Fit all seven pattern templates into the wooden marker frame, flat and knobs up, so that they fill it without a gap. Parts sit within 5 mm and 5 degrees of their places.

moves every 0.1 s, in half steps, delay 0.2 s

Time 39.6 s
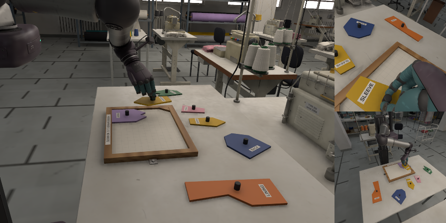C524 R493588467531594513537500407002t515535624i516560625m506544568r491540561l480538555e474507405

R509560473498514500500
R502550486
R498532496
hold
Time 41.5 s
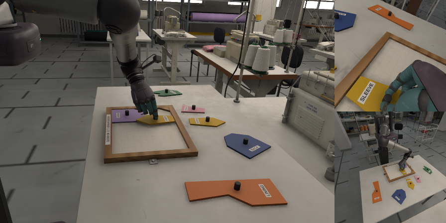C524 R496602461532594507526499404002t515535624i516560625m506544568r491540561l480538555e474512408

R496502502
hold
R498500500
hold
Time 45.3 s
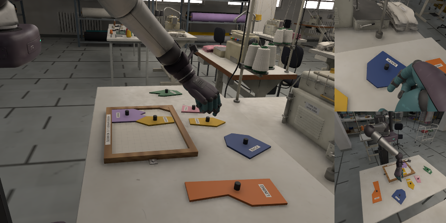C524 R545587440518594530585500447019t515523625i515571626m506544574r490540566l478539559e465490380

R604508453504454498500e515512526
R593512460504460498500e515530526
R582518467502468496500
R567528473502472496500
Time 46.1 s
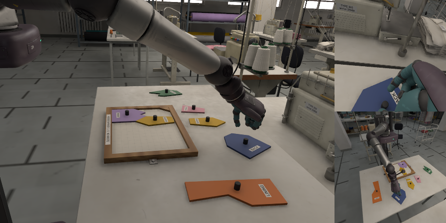C524 R571595429505593537599501484019t515523625i515571626m506544574r490540566l478539559e467507383

R500524498
hold
hold
hold
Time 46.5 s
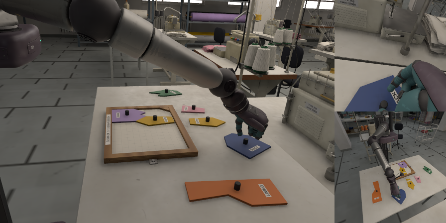C524 R572600428505593537599501485019t515523625i515571626m506544574r490540566l478539559e466514384

hold
hold
hold
R496496504
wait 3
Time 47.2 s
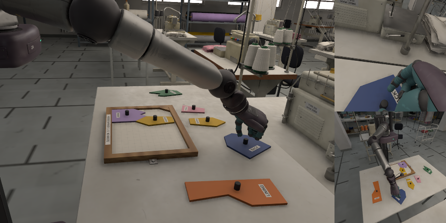C524 R572600428505593537599500485019t515523625i515571626m506544574r490540566l478539559e466513384

R498498502
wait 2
R498504500t500507500i500494500
R498510500
R498520500i500494500
R498524500t500505500i501494500
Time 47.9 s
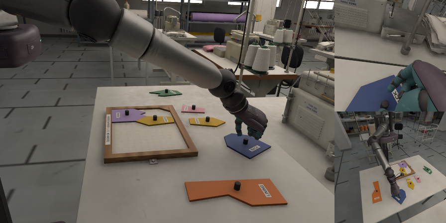C524 R572601428505593537599500485012t515528625i515567626m506544574r490540566l478539559e466514384

R498524500500500498500t500504500i501494500
R498518500t500505500i501494500
R498512500t500500499i501494500
R498504500t500502499i500497499
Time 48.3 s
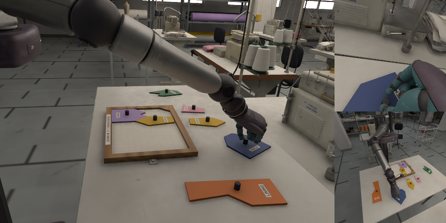C524 R572604428505593537599500485005t515532625i516561626m506544574r490540566l478539559e466517385

Rt500506498i500494498m500500499r500500499l500500499
Rt501512497i501491496m500500497r500500497l501500497
Rt501513496i502490496
Ri502489496m500500497r500500497
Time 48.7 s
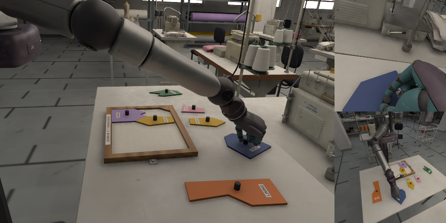C524 R572605428506593537599500485003t515533624i516558626m506544574r490540566l478539559e466518385

Rm500500497r500500497l501501498
Rt500511497m500500497l501501498
Rr500500498l501499499
hold
Rt501511497m500500499l501499500
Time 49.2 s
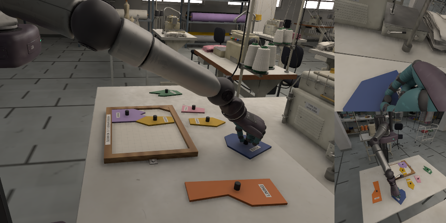C524 R572605428506593537599500485002t515534624i516559625m507544568r490540561l479539555e466518385

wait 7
R498480502
R496460502
R492428501500504500500
R481410504500508500500e504394484
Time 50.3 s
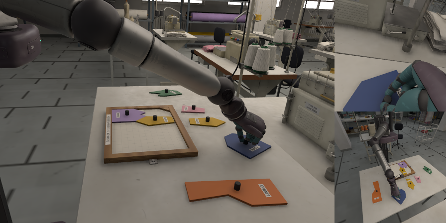C524 R572603428506593537599500485002t515534624i516559625m507544568r490540561l480539555e466516385

R467414507500516500500
R455430507500524500500e506358515
R445448506500530502500e503372525
R435462507500536502500e496402516
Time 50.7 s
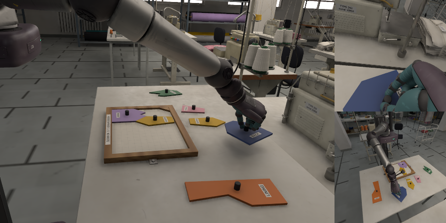C524 R568591429508593536598499479002t515534624i516559625m507544568r490540561l480539555e467497384

R427474508502542502500
R419482509502546500500
R416488511500550498500
R414490515500550498500
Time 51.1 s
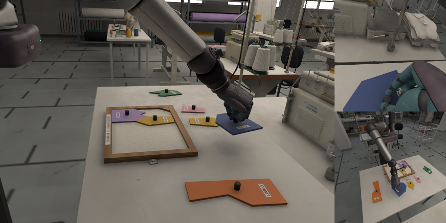C524 R558586430514593534591501459002t515534624i516559625m507544568r490540561l480539555e466484384

R414494515500552498500
R412496515500552498500e502498504
R412498515500552498500e505502509
R410498514500552500500e508504515
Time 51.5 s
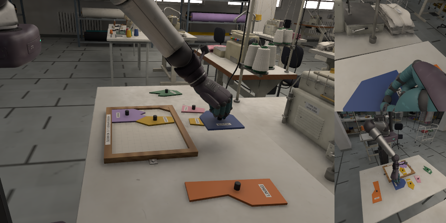C524 R545585432524593528576500435002t515534624i516559625m507544568r490540561l480539555e464482382

R410498514500552500500e514508524
R410498514500552502500
R410500514500552502500
R410500516500552502500
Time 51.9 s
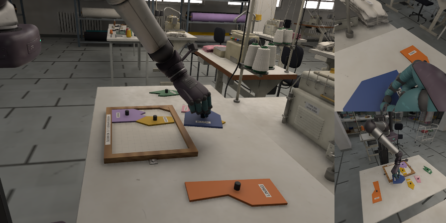C524 R531585434532593521555500416002t515534624i516559625m507544568r490540561l480539555e466483385

R410502516500552502500
R410502516500552502500
R410502514500552502500e517528530
R412500515500552502500
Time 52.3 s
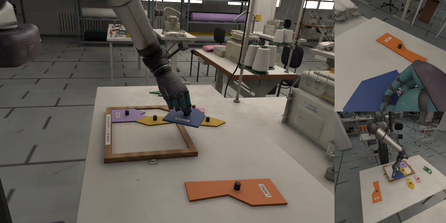C524 R518585436536593511530500404002t515534624i516559625m507544568r490540561l480539555e468484390

R412500515500554502500
R412500517500552502500
R412500515500552500500
R412500515500552500500e513522532
